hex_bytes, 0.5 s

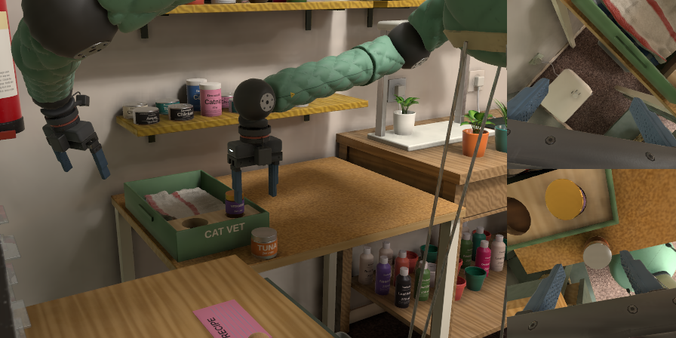R -1 416 1158, 0 100 0, 88 0 47, 75. L -389 374 1222, 17 94 30, 87 0 -50, 110. Base. Camera 551, 0 30 96, 100 1 0

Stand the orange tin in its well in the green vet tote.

6FD82DA718008008005247FF7FC804800800800000800800800
